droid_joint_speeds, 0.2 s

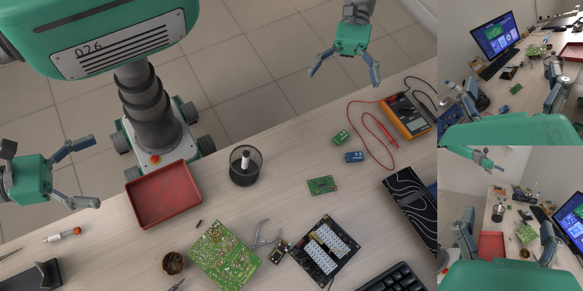R joints 126 71 47 138 19 -15 65, 371 -139 291, 22 96 -16, 98 -21 8, 109. L joints 104 114 68 134 -25 -23 94, 386 397 247, 72 -68 -14, -69 -71 -14, 116. Torso joints 237. Camera 657 -19 843, -38 16 -91, 43 90 -2

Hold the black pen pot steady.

[-1.13, -0.53, 1.11, 0.08, 0.55, 0.90, -0.47, 0.30, -0.23, -0.25, -0.07, 0.16, -0.10, 0.15, 0.04, 0.00, 0.000]
